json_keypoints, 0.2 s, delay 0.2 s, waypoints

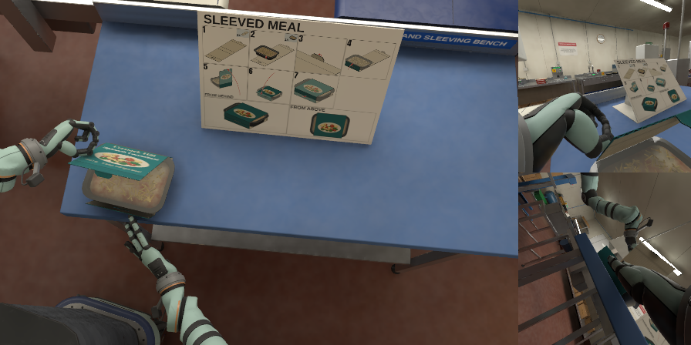R 450 -222 860, 66 33 -68, 33 68 65, 25, tips 47 87 63, 23 120 81, 3 130 85. L 595 -79 1039, 23 -70 -68, -96 -6 -26, 0, tips 14 -33 89, 16 -43 91, 6 -37 57. Base. Camera 364 -505 1963, 28 8 -96, 30 -95 1
{"right": {"points": [370.8, -261.8, 941.4, 442.4, -237.4, 845.5, 457.2, -206.3, 875.3], "thumb": [46.7, 87.1, 62.8], "index": [22.6, 120.4, 81.2], "middle": [3.0, 130.0, 84.7]}, "left": {"points": [566.8, 4.5, 1119.9, 584.9, -79.9, 1036.0, 604.1, -78.7, 1041.3], "thumb": [14.4, -33.2, 89.5], "index": [16.1, -42.6, 91.0], "middle": [5.6, -36.9, 57.2]}, "base": [0.0, 0.0, 0.000]}

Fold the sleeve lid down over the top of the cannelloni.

{"right": {"points": [371.7, -262.1, 941.9, 442.6, -237.4, 845.6, 457.3, -206.3, 875.1], "thumb": [46.9, 87.6, 63.1], "index": [22.7, 120.6, 81.1], "middle": [3.1, 131.2, 78.3]}, "left": {"points": [523.8, -10.3, 1076.0, 540.0, -94.3, 991.3, 560.2, -93.1, 996.5], "thumb": [14.5, -35.1, 89.4], "index": [17.1, -41.4, 90.2], "middle": [5.6, -37.0, 57.3]}}
